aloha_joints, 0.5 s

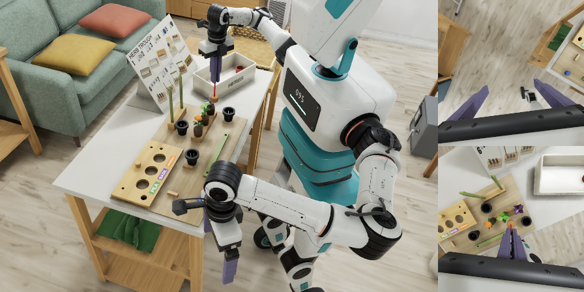R joints 134 99 -109 132 -78 111 -71, 270 -399 1051, 1 1 -100, -95 -30 -1, 4. L joints 106 52 -90 84 -81 103 -146, 504 327 1088, 0 0 -100, 0 -100 0, 128. Torso joints 394. Base. Camera 673 738 1874, -25 -67 -70, -95 32 4
[1.841, 0.900, -1.566, 1.466, -1.421, 1.803, -2.556, 1.00, 2.333, 1.728, -1.905, 2.300, -1.358, 1.940, -1.245, 0.03, 0.394, 0.000, 0.000, 0.000]

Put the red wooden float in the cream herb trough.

[1.841, 0.901, -1.566, 1.470, -1.423, 1.802, -2.554, 1.00, 1.970, 2.002, -1.507, 2.207, -1.443, 2.009, -1.461, 0.00, 0.395, 0.000, 0.000, 0.000]
